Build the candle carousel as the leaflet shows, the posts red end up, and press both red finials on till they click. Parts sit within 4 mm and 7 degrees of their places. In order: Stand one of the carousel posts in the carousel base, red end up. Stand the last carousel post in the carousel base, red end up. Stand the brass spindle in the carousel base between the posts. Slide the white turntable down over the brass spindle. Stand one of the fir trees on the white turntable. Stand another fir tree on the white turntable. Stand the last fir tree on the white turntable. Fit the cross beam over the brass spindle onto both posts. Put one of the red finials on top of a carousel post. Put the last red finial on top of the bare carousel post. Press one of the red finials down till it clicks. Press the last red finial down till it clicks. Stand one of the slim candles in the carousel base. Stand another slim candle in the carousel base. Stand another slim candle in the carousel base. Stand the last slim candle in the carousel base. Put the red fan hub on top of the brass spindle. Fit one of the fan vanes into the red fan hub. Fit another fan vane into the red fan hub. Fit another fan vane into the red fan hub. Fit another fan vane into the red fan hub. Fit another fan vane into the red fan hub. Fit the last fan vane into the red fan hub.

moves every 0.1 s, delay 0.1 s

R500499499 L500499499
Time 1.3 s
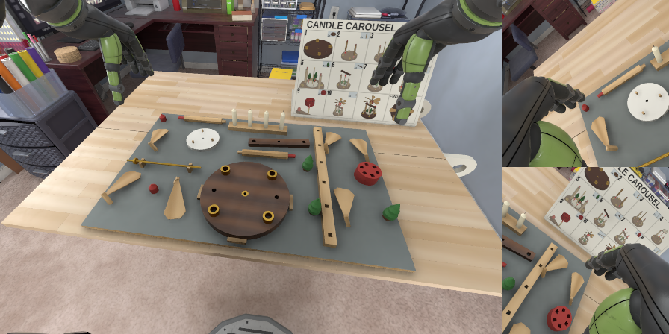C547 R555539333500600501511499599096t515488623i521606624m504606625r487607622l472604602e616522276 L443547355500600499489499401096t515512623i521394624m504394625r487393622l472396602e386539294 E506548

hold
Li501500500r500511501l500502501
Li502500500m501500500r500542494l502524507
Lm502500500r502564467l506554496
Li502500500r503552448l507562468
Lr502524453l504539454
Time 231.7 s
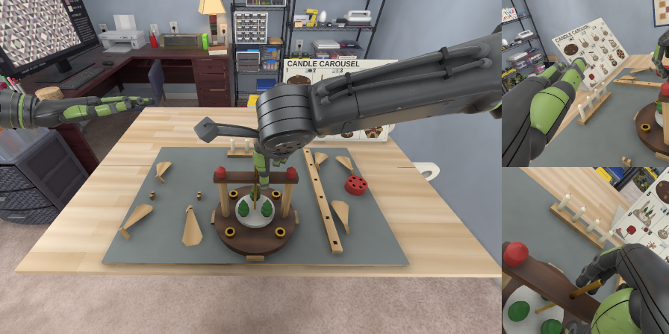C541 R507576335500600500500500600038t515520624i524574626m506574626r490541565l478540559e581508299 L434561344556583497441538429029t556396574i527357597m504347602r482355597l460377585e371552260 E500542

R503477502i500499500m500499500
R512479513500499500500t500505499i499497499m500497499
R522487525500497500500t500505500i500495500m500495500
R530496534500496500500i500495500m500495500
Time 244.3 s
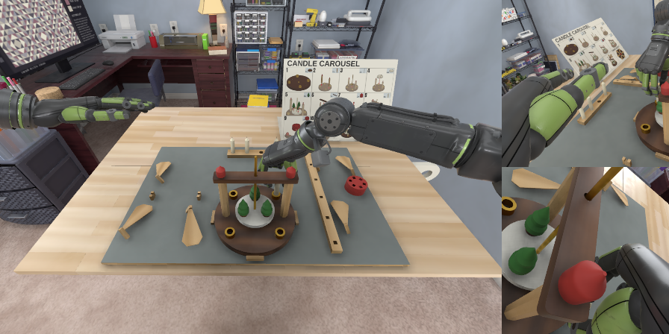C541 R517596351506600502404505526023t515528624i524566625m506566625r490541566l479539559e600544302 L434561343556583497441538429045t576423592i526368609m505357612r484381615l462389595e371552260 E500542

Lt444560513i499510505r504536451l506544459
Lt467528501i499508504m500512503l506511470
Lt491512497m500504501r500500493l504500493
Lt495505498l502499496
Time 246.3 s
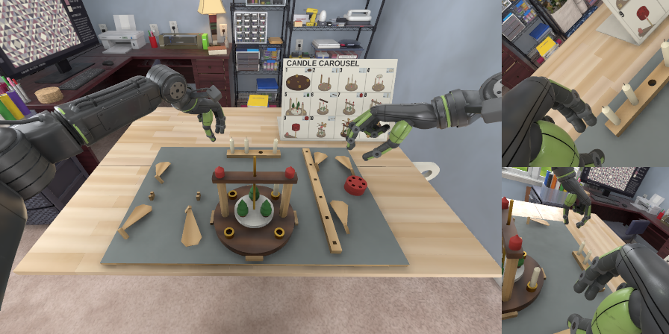C541 R561564345455589496430468564023t515528624i524566625m506566625r490541566l479539559e628547266 L476588393510600501466504406026t515475624i524434625m506434625r490460566l479461560e416545309 E500542

R520488493498505508500 L516511519499494506500t500493499i500502500m500503499r500500499l500500498
R510493496498503504500 L508506510500497504500t500499500i500499500m500499500l501500500
Lt500499500m500499500r500500501
L498500499r500500501l500500501
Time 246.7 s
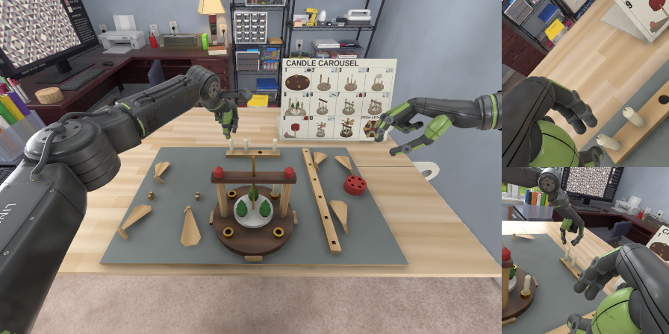C541 R570559343444583497441462571023t515528624i524566625m506566625r490541566l479539559e631547258 L483593402500600499474499403021t515471624i524436625m506436625r490460565l479461559e435546314 E500542

R497498499
hold
L500504498
R500499499 L500512498
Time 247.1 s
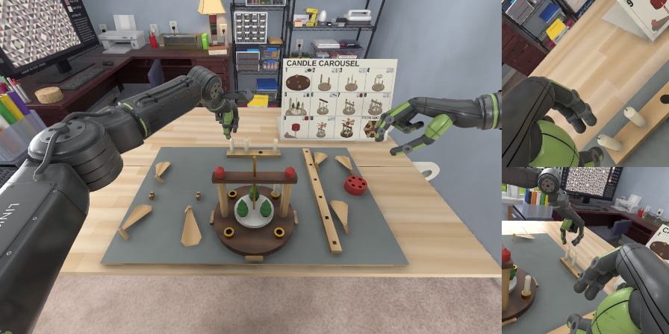C541 R570559343445583497441463571023t515528624i524566625m506566625r490541566l479539559e631547258 L483593403500600500474500403023t515472624i524434625m506434625r490460566l478461560e436546314 E500542

L498516498
L498514499
L499512499
L499512498
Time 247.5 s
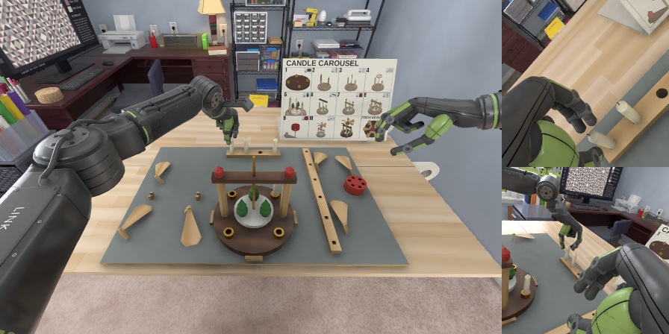C541 R570559343445583497441463571023t515528624i524566625m506566625r490541566l479539559e631547258 L483599403500600500474500403023t515472624i524434625m506434625r490460566l478461560e436549314 E500542

L499508498
hold
hold
Lt500495500i500505500m500505500
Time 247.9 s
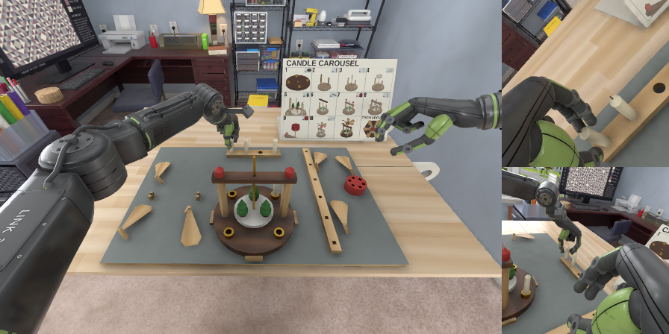C541 R570559343445583497441463571023t515528624i524566625m506566625r490541566l479539559e631547258 L483603402500600500474500403023t515472624i524434625m506434625r490460566l478461560e436551314 E500542

hold
Li500505500m500505500
Lt500496500i500505500m500505500
Lt500496500i500505500m500505500
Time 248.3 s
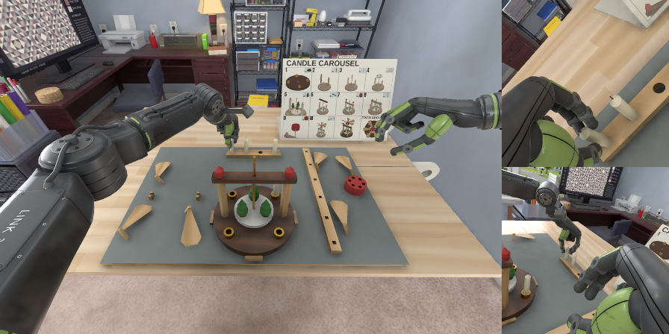C541 R570559343445583497441463571023t515528624i524566625m506566625r490541566l479539559e631547258 L483603402500600500474500403013t515468624i524439625m506439625r490460566l478461560e436551314 E500542

Li500505500m500505500
Lt500501500i500501500m500505500
Lm500505500
Lt500496499i499503499m500501499
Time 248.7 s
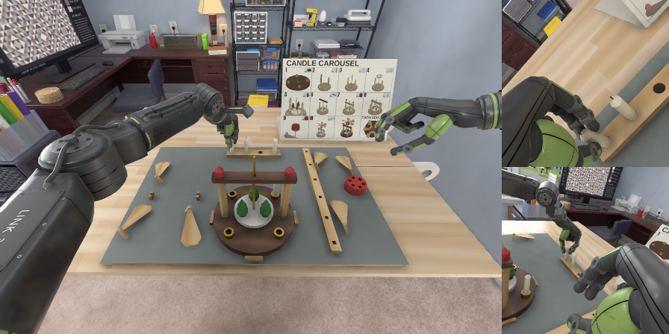C541 R570559343445583497441463571023t515528624i524566625m506566625r490541566l479539559e631547258 L483603402500600500474500403009t515467625i524442626m506445626r490460566l478461560e436551314 E500542

Lt501489497i499505498m500501498r500500498l501500498
Lt500490498i499504499m500500499r500500497
Lt501491498i499505499m500502499l501500497
Lt501492498i499506498r500500497
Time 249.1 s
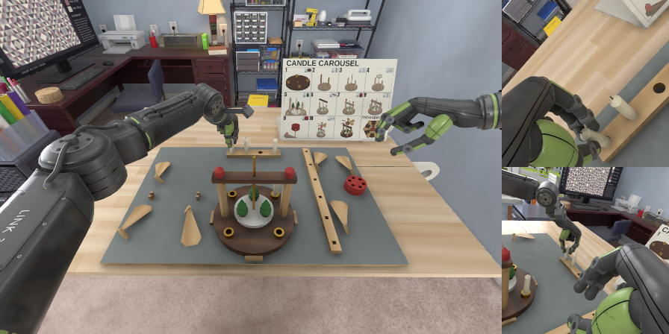C541 R570559343445583497441463571023t515528624i524566625m506566625r490541566l479539559e631547258 L483603402500600500474500403006t515464624i524442626m506445625r490460564l479461558e436551314 E500542

Lr500500497l501500497
Lm500503498r500500497
L499496499t501492497r500500497l500500498
L499486498r500500497l500500498
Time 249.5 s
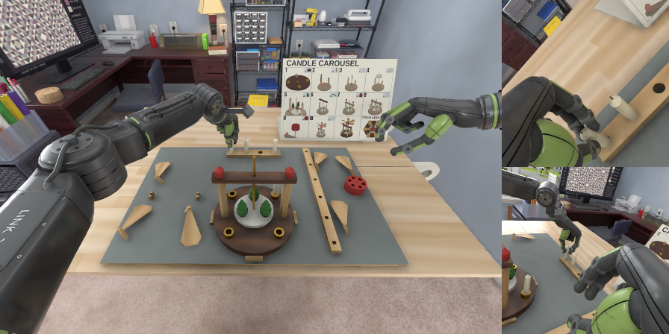C541 R570559343445583497441463571023t515528624i524566625m506566625r490541566l479539559e631547258 L483603402500600500474500403006t515464624i524443626m506445625r490460561l479461555e436551314 E500542

L499478495501501499500t502491497l500500498
L499480488501506499500i499506498r500499498l500499498
L500486480500511500500e479491495
L500491473500514500500t502490497i498507498r500499499l500499499
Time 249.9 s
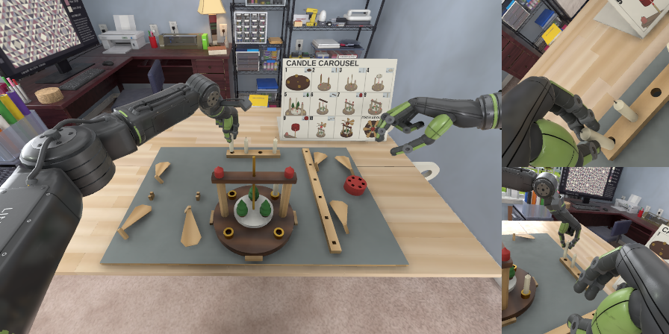C541 R570559343445583497441463571023t515528624i524566625m506566625r490541566l479539559e631547258 L483596399501600500468501405006t515464624i524443626m506445624r490460558l479460553e432549313 E500542

L501494470500517500500t502489497m500503499r499499499l500499499
L501496468500518500500
L501496468500518500500i499508497r499499499l500499499
L501496468500518500500r500499499
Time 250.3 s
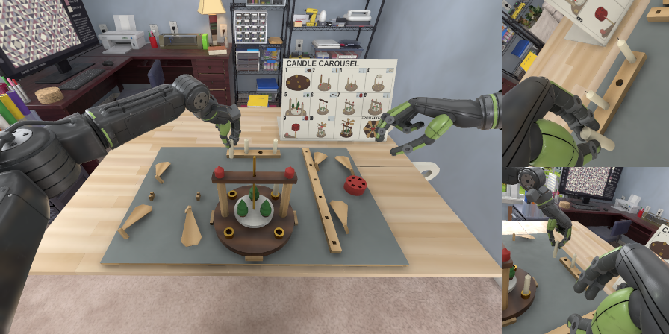C541 R571559343445583497441463571023t515528624i524566625m506566625r490541566l479539559e631547258 L484593386500600501445501416005t515464624i524442626m507445625r490459557l478459552e420547310 E500542

L501496468500518500500
L501495469499518499500
L501495469499518500500
L501496468499517500500e488501495
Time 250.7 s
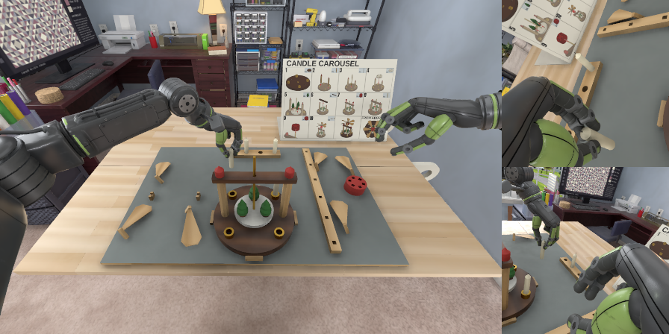C541 R571559343445583497441463571023t515528624i524566625m506566625r490541566l479539559e631547258 L485592373501600501425501434005t515464624i525443626m507445625r490458556l478458551e411549307 E500542

L501496468499517500500e489501495
L501495469500518500500e490502496
L501496469500518500500e491503495
L501496471499516500500e494501497
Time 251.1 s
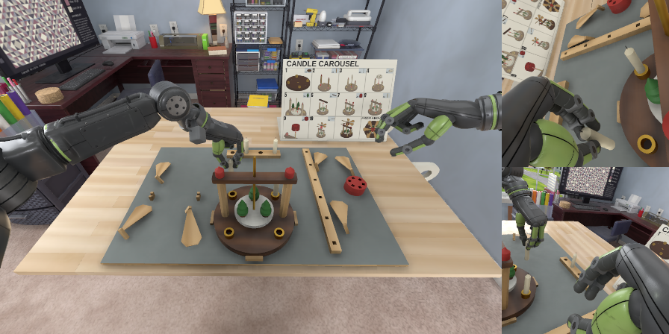C541 R571560343445583497441463571023t515528624i524566625m506566625r490541566l479539559e631547258 L486590359500600501410501457005t515464624i525443626m507445625r490458556l478458551e405550304 E500542

L501498476499513500500
L500504484500509500500
L500508491500505500500
L499506496499502500500
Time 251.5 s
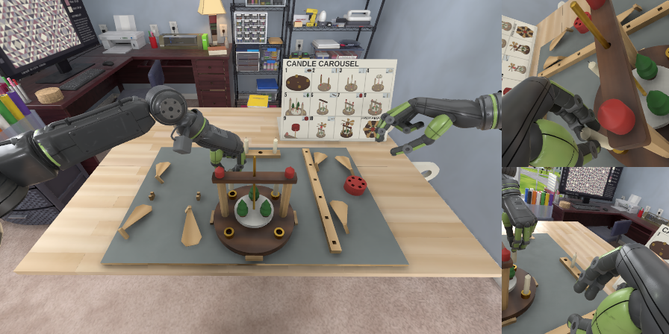C541 R571559343445583497441463571023t515528624i524566625m506566625r490541566l479539559e631547259 L487591351500600501404501473005t515464624i525443626m507445625r490458556l478458551e402551302 E500542

hold
hold
L500502500498500499500
L500504501496500498500
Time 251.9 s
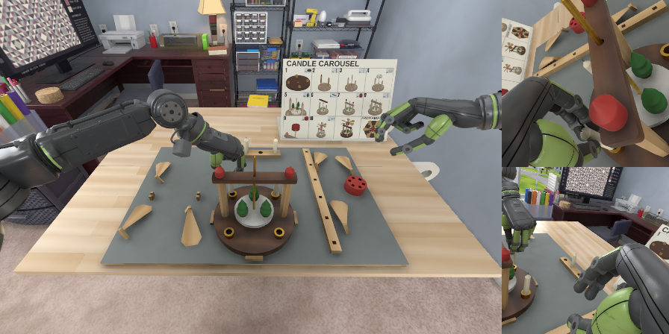C541 R571559343445583497441463571023t515528624i524566625m506566625r490541566l479539559e631547258 L487593350501600500403500474005t515464624i525443626m507445625r490458556l478458551e402552302 E500542

L499504501t503490497i497509497r500499499
L499503500
L499502499
L499502498
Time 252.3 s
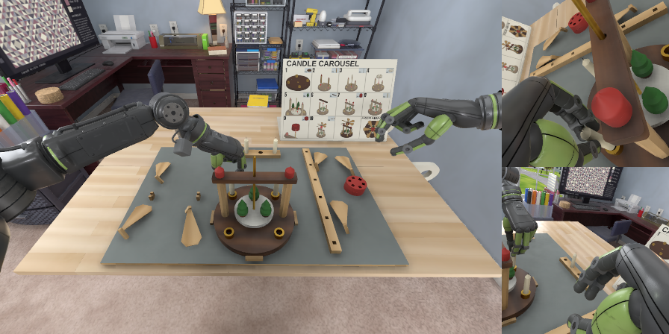C541 R571559343445583497441463571023t515528624i524566625m506566625r490541566l479539559e631547258 L487595351502600496403501474005t516464624i524442626m507445625r490457556l478458551e403553302 E500542

L499504499
L498506499
L499506499
L499506499
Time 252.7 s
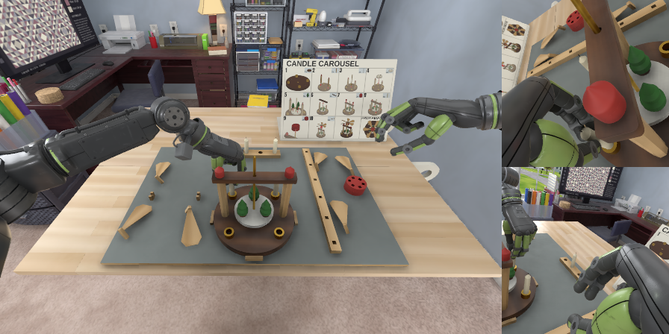C541 R571559343445583497441463571023t515528624i524566625m506566625r490541566l479539559e631547258 L487597351502600496403501474005t516464624i524442626m507445624r490457556l478458551e403555302 E500542

L499504499
Lm499502500
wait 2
Lt501495498i499505498m500501499
Lt500501500i500501500m501500500
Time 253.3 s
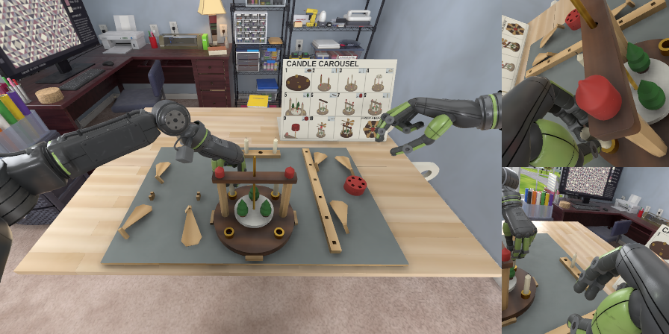C541 R571559343445583497441463571023t515528624i524566625m506566625r490541566l479539559e631547259 L487598351502600496403501474005t516464624i524442626m506446625r490457556l478458551e403555302 E500542

Lt500502500i500498500m501497500
Lt500504500i500495500m500495500
Lt500508500i500491499m500489500r500501502l500501501
Lm500490500r500502506l501503503
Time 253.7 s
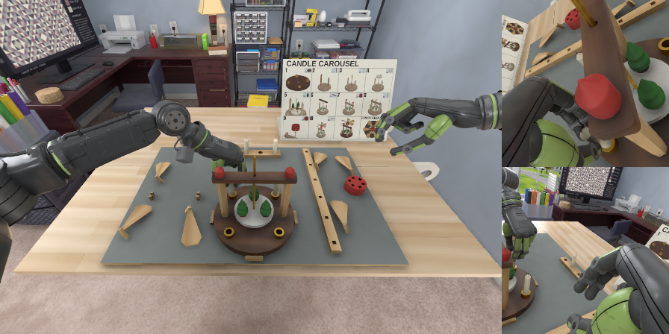C541 R571559343445583497441463571023t515528624i524566625m506566625r490541566l479539559e631547259 L487599351502600496403501474010t516467624i524440626m506444625r490457556l478458551e403556302 E500542

Lt500503500i500496499r500501504l501502505
Lr500501503
Li500501500r500501505l500500502
Lt499500500l500499503
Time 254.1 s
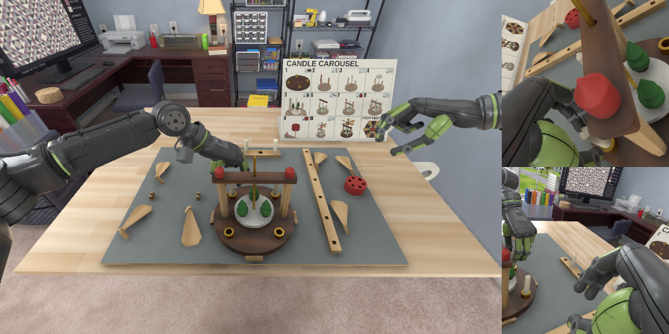C541 R571559343445583497441463571023t515528624i524566625m506566625r490541566l479539559e631547258 L487599351502600496403501474024t516472624i524434625m506434625r490459560l479461555e403556302 E500542

Lr500500504
Lr500500502l500500503
hold
R493502505500502498500 L499492499
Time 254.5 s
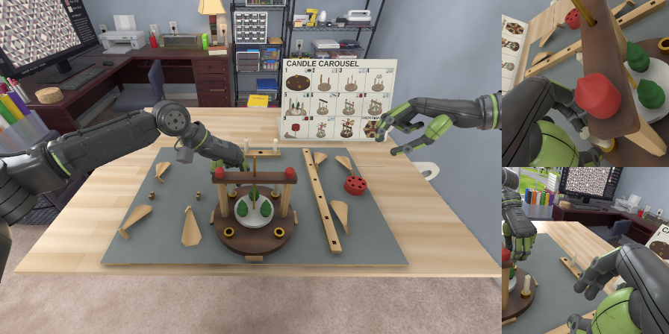C541 R571559343445583497441463571023t515528624i524566625m506566625r490541566l479539559e631547258 L487599351502600496403501474023t515472624i524434625m506434625r490460565l478460559e403556302 E500542

R484507516499506495500 L499481499
R475512526498510493500 L494473499500499498500
R468516533497513490500 L485473498499497496500
R465518536497514489500 L472474497498493493500
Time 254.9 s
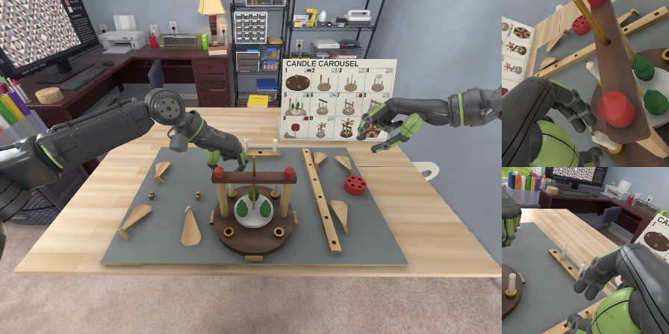C541 R563564352451587501446470579023t515528624i524566625m506566625r490541566l479539559e629547264 L485590351504600496404503473023t515472624i524434625m506434625r490460566l478461559e402553302 E500542

R464518537497514489500e478486539 L459477497497490490500e468498474
R464518537497515489500e473483541 L452479496497489488500e465500469
R465518537497515489500e467483543 L450479495497488488500e467503467
R465519537497515489500 L451480495496488488500e471502467
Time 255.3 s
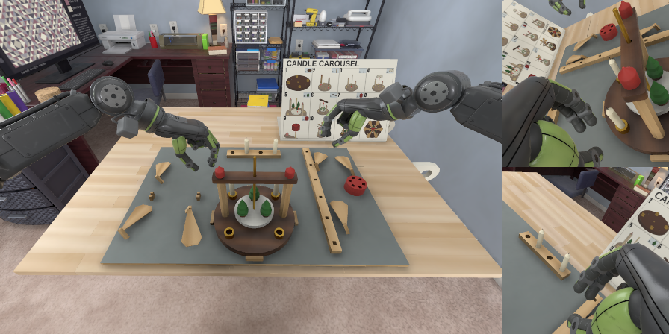C541 R549573369467594504460482590023t515528624i524566625m506566625r490541566l479539559e620541281 L469580349520598494411516458023t515472624i524434625m506434625r490460566l478461559e389552291 E500542

R466518538497515489500 L452479496496489488500
R466519538497515489500 L452478495496489488500
R466519538497515489500 L453478493496488487500
R468519537497514489500e434496536 L455479492497489488500
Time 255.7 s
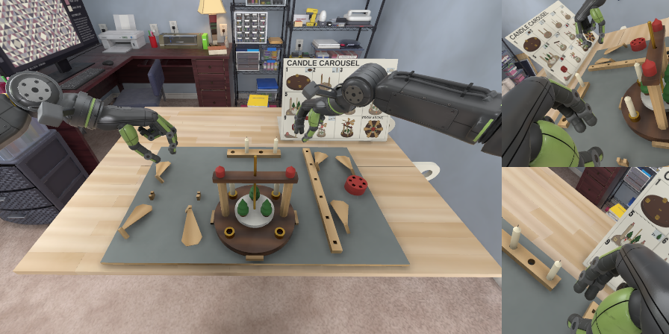C541 R534581386484599504479493597023t515528624i524566625m506566625r490541566l479539559e601535299 L448571348539592494424529442023t515472624i524434625m506434625r490460566l478461559e378553275 E500542

R470517535497514490500 L459480492497490489500
R475515529497512491500 L472482492497492491500
R482512521498509493500 L490486490498494493500
R491506512500505496500 L502490491499496496500
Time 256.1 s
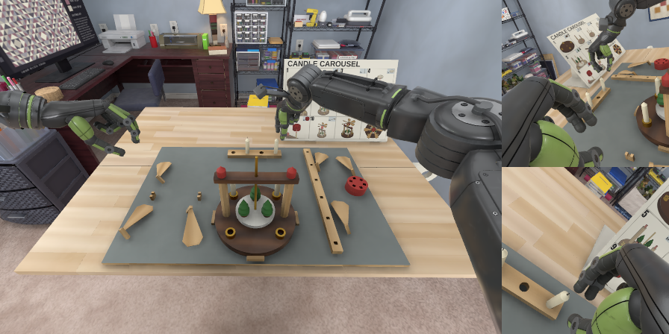C541 R523589400498600500497500600023t515528624i524566625m506566625r490541566l479539559e573537312 L434563345554584497438537430023t515472624i524434625m506434625r490460566l478461559e372552262 E500542

R498502504 L504495494499499499500
R502500499500501500500
hold
hold
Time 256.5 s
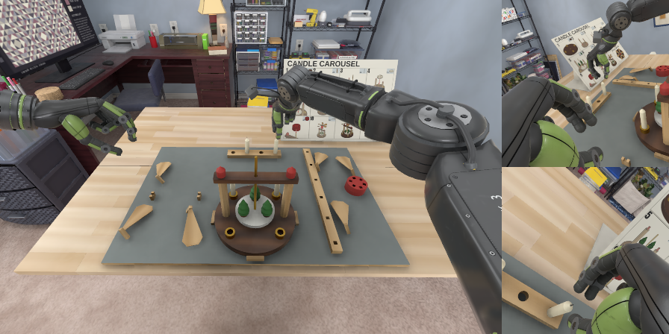C541 R521590403500600500500500600023t515528624i524566625m506566625r490541566l479539559e564539314 L434561343556583497441538429023t515472624i524434625m506434625r490460566l478461559e371552259 E500542

hold
hold
L502498499
L503498499
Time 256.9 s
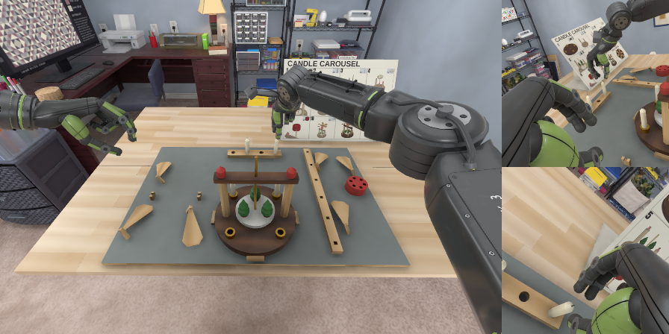C541 R521591403500600500500500600023t515528624i524566625m506566625r490541566l479539559e564539314 L434561343556583497441538429023t515472624i524434625m506434625r490460566l478461559e371552259 E500542

hold
hold
hold
R501507499
R500515499
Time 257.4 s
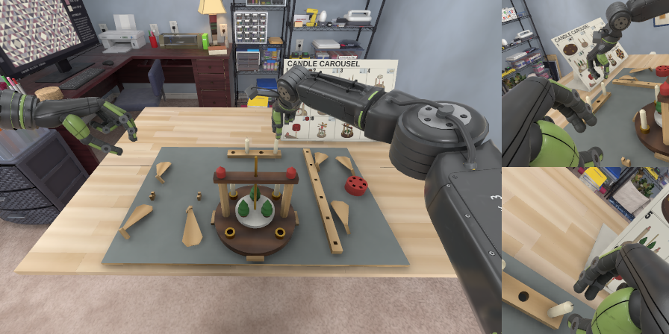C541 R521590403500600500500500600023t515528624i524566625m506566625r490541566l479539559e564539314 L435561343556583497441538429023t515472624i524434625m506434625r490460566l478461559e371552260 E500542

R500517499
R501514499
R501513498
R501510498
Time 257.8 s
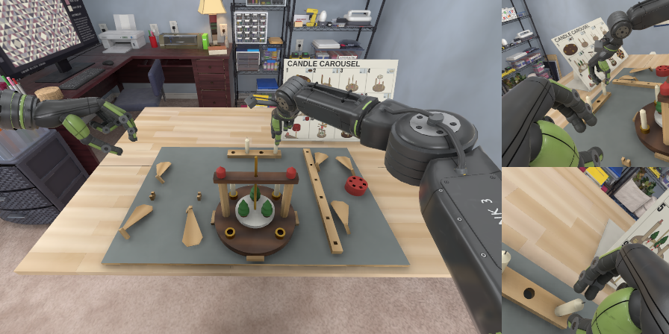C541 R520598403500600499500501600023t515528624i524566625m506566625r490541566l479539559e564542314 L435561343556583497441537429023t515472624i524434625m506434625r490460566l478461559e371552260 E500542

R501506498
hold
hold
Rt500504500i500495500m500496500
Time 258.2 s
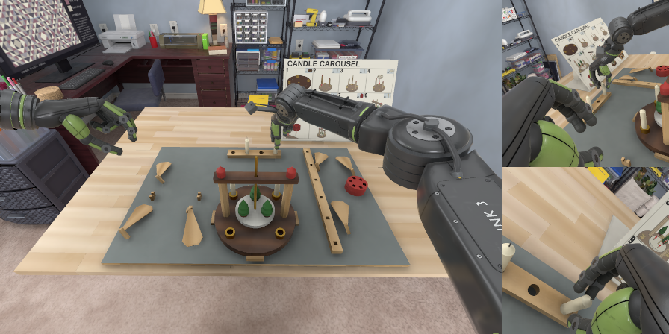C541 R520601403500600500500500600023t515528624i524566625m506566625r490541566l479539559e564544314 L435561343556583497441538429023t515472624i524434625m506434625r490460566l478461559e371552260 E500542

hold
Ri500494500m500496500
Rt500503500i500494500m500495500
Rt500503500i500494500
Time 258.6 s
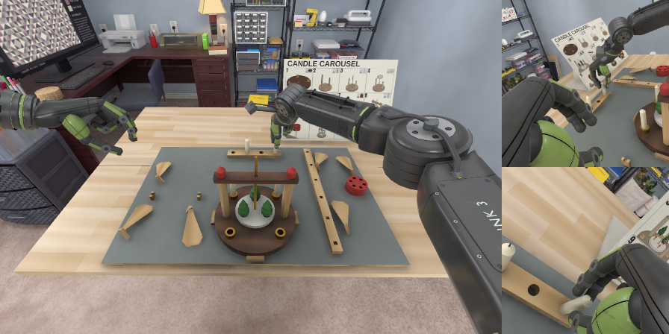C541 R520601403500600500500500600015t515531624i524560626m506562625r490541566l479539559e564544314 L435561343556583497441538429023t515472624i524434625m506434625r490460566l478461559e371552260 E500542

Ri500494499m500495500
Rt500503500i500494499m500495500
Rt500499500i500497500m500495500
Rt500503499i499499499m500500499
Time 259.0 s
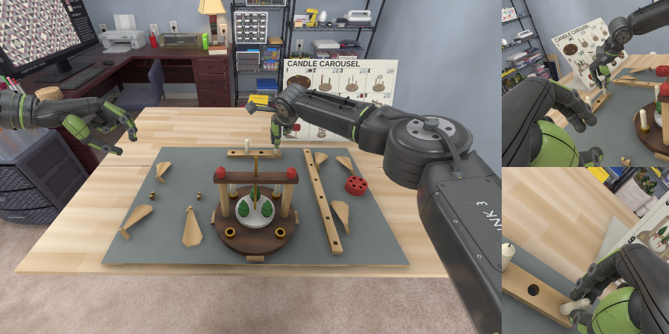C541 R520601403500600500500500600008t515533624i524554625m506556626r490541566l479539559e564544314 L435561343556583497441538429023t515472624i524434625m506434625r490460566l478461559e371552260 E500542

Rt500508498i499498499m500499498r500500498l500501499
Rt501512497i499497499m500498498r500500497l500500497
Rt501510497l501500497
Ri499494498m500495498r500500497l501500497
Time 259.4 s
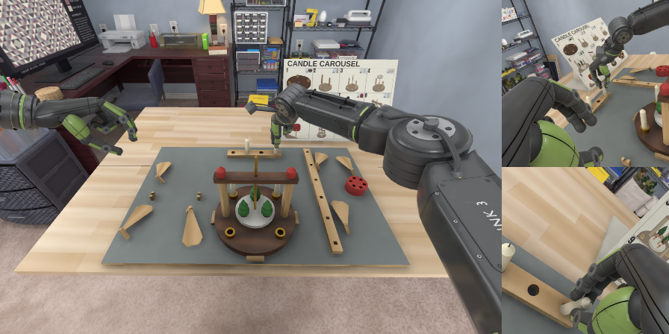C541 R520601403500600500500500600006t515535624i524555626m506557625r490541564l479539558e564544314 L435561343556583497441538429023t515472624i524434625m506434625r490460566l478461559e371552260 E500542

Rt501509498m499494498r500500497l501501497
hold
Rt501510497i498495498r500500497l500500498
Rl500500498
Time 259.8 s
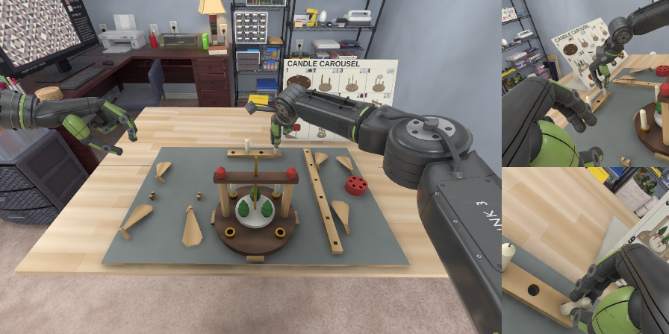C541 R520601403500600500500500600005t515535624i524553625m506557625r490541560l479540554e564544314 L435561343556583497441538429023t515472624i524434625m506434625r490460566l478461559e371552260 E500542

R502497499i498495498m500494497r500501497l500500498
R502488499l500501498
R501477497
R499471491501502500500r499501498e503481498
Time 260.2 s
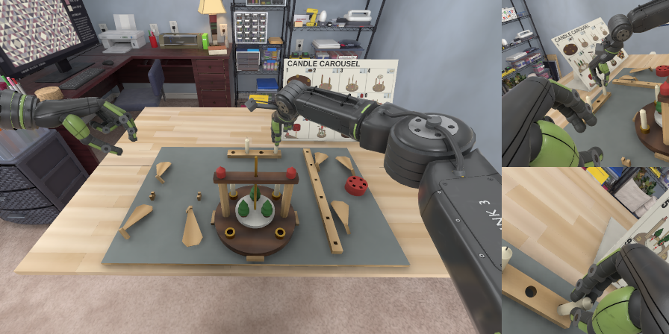C541 R521598403500600500500500600005t515535624i524554625m506556625r491541557l479540552e564543314 L435561343556583497441537429023t515472624i524434625m506434625r490460566l478461559e371552259 E500542

R497467484501503500500e507475496
R495462476500505500500r499501499l500501499e509471493
R494458470499506500500
R494457468499507500500
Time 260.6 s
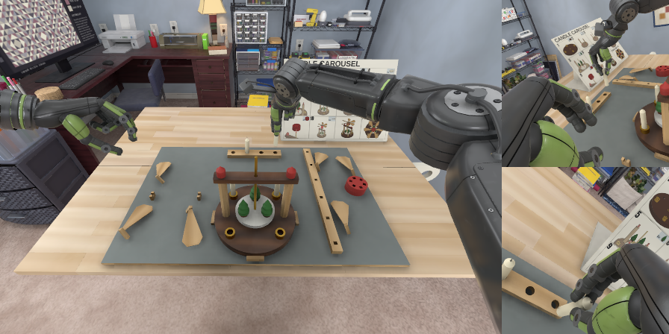C541 R519583395500600501506499600005t515535624i524554625m506556625r490542556l478541551e568532312 L435561343556583497441538429023t515472624i524434625m506434625r490460566l478461559e371552259 E500542

R493457467500507500500
R493457467500507500500
R492456468499506500500e498471488
R493456468499507500500
